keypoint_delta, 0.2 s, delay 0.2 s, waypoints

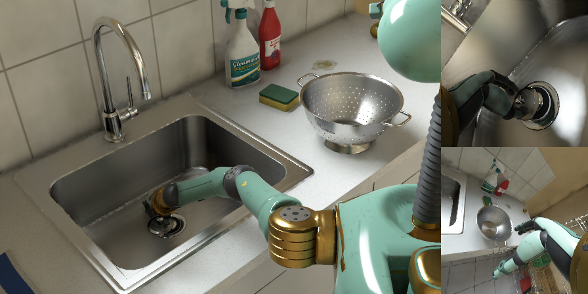R 291 480 905, 0 100 0, 8 0 100, 81, tips 13 -10 103, 18 89 104, 3 90 105. L -207 973 1019, -7 99 10, 62 12 -77, 36, tips 13 -15 104, 17 -63 105, 4 -64 105. Camera 999, -3 60 80, 100 5 0

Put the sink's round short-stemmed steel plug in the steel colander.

R500500500500500500500500500 L501500500492500507504501494t500495500i500504500m500504500
